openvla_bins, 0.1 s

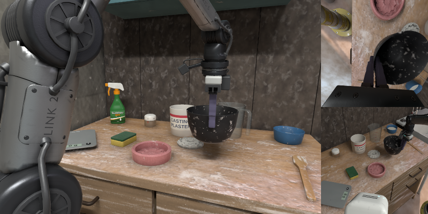R 146 44 582, 4 95 32, 28 -32 91, 3. Camera 1161, 0 -98 -20

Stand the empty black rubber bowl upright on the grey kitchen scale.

110 127 135 130 123 127 1
